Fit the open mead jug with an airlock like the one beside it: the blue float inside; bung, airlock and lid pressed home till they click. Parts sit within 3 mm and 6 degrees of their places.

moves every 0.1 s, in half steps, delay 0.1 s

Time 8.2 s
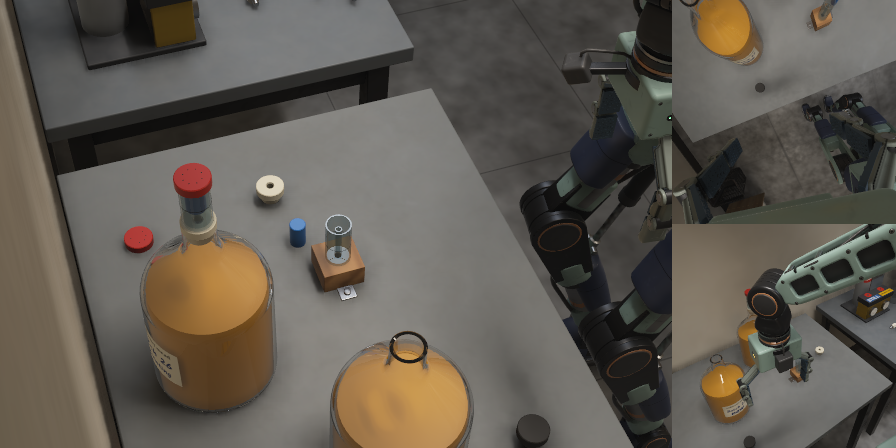C550 R580727455500600500479500598138e622615519

hold
B505500502
B518501506
B534502511
B546503514
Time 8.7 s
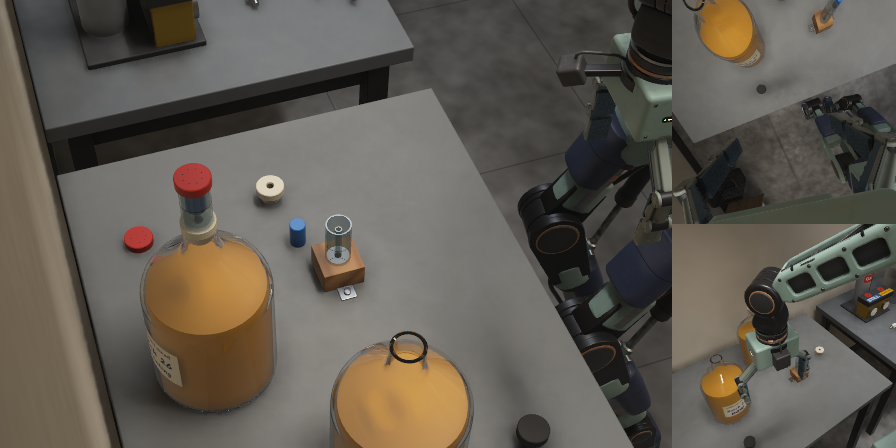C550 R577726453499600500478500598138e620615518

B549504516
B545504515
B534503511
B518501506
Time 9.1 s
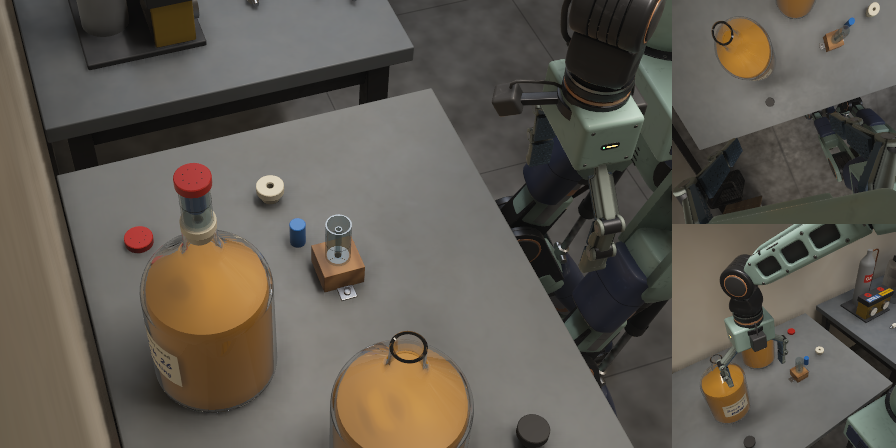C550 R561727444500600500473500596138e601615512

hold
hold
hold
hold
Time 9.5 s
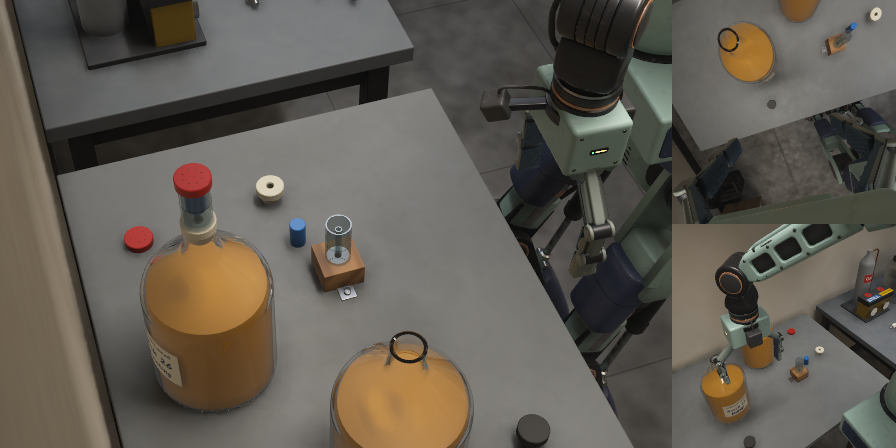C550 R559726443500600500473500596138e597615510

hold
hold
R487512513500500500460
R472524529500500500460
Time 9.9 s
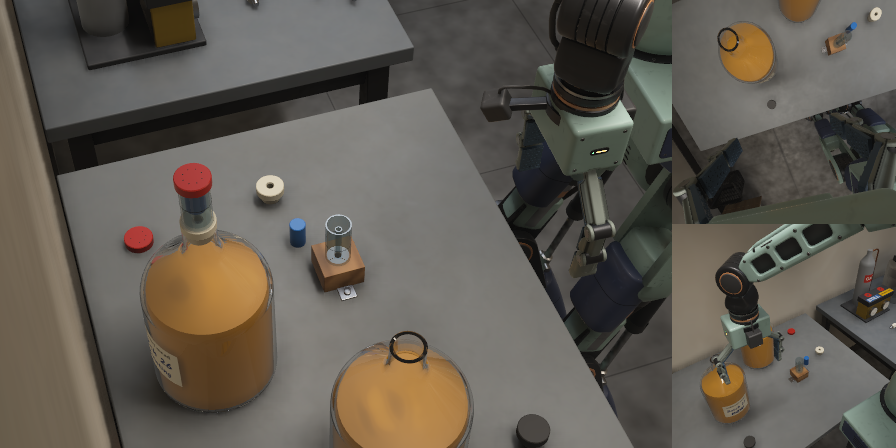C550 R559727443500600500473500596138e597615510

R455538546500500500460
R444546560500500500460
R439552564500500500460
R438552565500500500465
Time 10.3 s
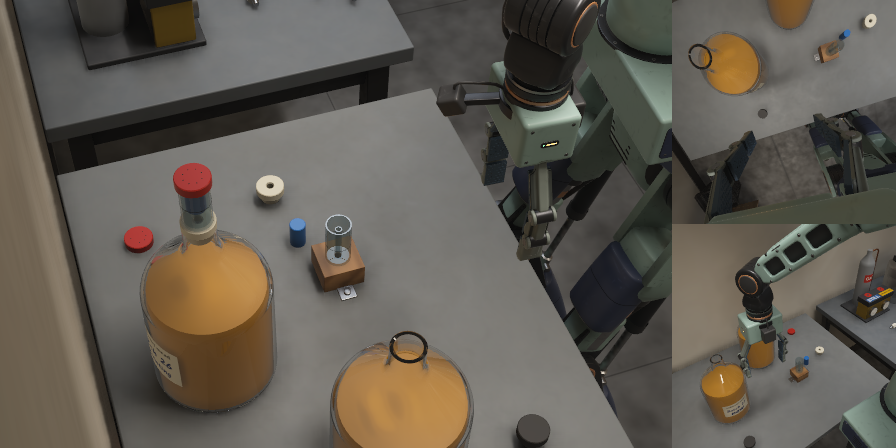C550 R550734453500600500473500596099e595615510

R439552564
R438552565
R438552565
R438552565
